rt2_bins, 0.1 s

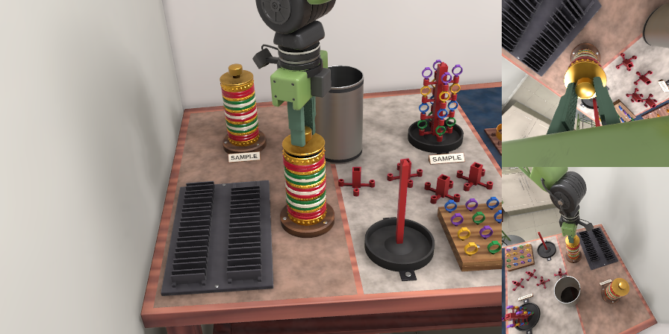R 925 -43 1027, 0 0 -100, 17 -99 0, 29. Base. Camera 464 584 1515, 56 -60 -57, -77 -63 -10

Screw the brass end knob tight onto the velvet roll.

0 128 128 128 128 128 127 158 128 128 128
